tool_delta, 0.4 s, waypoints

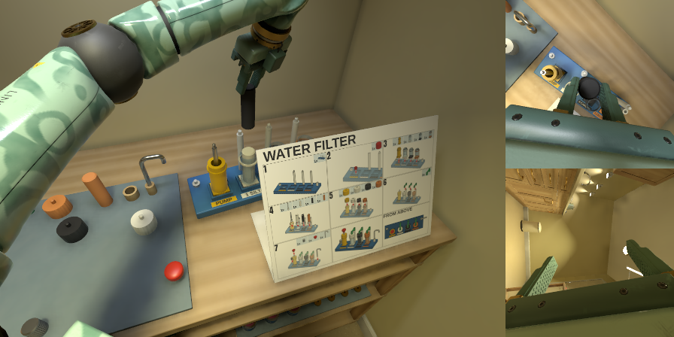R 113 681 -375, -77 -29 -57, 45 -88 -16, 110. L -11 257 521, -30 91 28, 69 0 72, 33. Base. Camera 1425, 0 71 71, 100 0 0

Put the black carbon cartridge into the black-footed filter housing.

R500500500 L423543496490500520492 B500500500
